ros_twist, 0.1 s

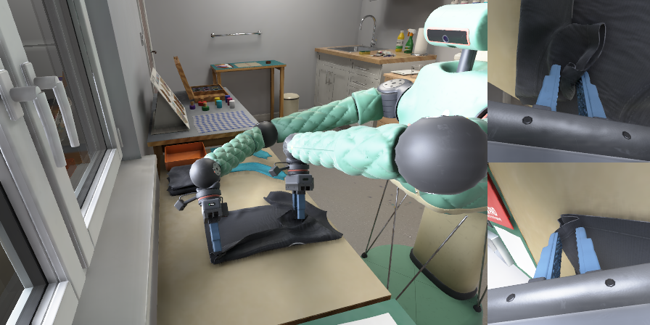R 882 137 30, 1 70 -72, 0 -72 -70, 20. L 616 66 30, 14 49 -86, 0 -87 -49, 22. Base. Camera 936 738 577, -20 -87 -45, -97 24 -4

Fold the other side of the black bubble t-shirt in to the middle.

right_twist: {linear: {x: 0.001, y: -0.012, z: 0.005}, angular: {x: -0.07, y: 0.00, z: 0.00}}
right_gripper: {position: 0.020}
left_twist: {linear: {x: 0.000, y: -0.011, z: 0.007}, angular: {x: -0.05, y: 0.02, z: 0.00}}
left_gripper: {position: 0.022}
cmd_vel: {linear: {x: 0.000, y: 0.000}, angular: {z: 0.00}}
